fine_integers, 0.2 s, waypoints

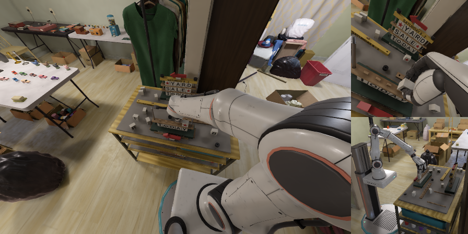R 482 254 178, 1 1 -100, 100 -4 1, 21, tips 21 43 176, 34 85 178, 10 86 177, -15 60 80, -31 59 72. Base. Head 13 52. Camera 13 174 799, 60 13 -79, 22 -98 0
48177,25435,17841,22691,21717,177,2120,2107,4328,17600,3355,8516,17811,965,8639,17709,-1450,5998,7973,-3137,5936,7213,0,0,0,2240,9139

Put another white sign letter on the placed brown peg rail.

48057,25400,15365,22693,21709,195,618,2337,6840,16790,3161,7100,17301,866,7396,17196,-1482,6031,7956,-3080,5932,7193,2,15,0,2221,9138
